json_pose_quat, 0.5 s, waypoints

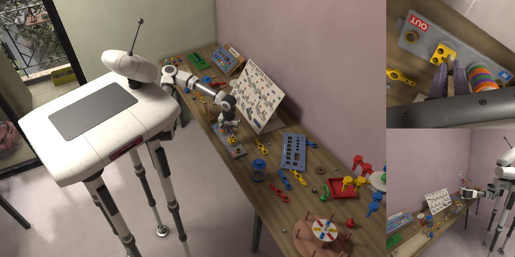R 609 -77 113, 1 1 -100, -45 89 0, 11. Base. Camera -228 -920 1334, 41 58 -70, 76 -65 -10
{"arm": {"position": [0.609, -0.077, 0.113], "rotation": [0.004, -0.233, 0.973, 0.002], "gripper": 0.011}, "base": [0.000, 0.000, 0.000]}

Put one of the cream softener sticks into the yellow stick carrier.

{"arm": {"position": [0.609, -0.076, 0.107], "rotation": [0.003, -0.233, 0.973, -0.002], "gripper": 0.021}}
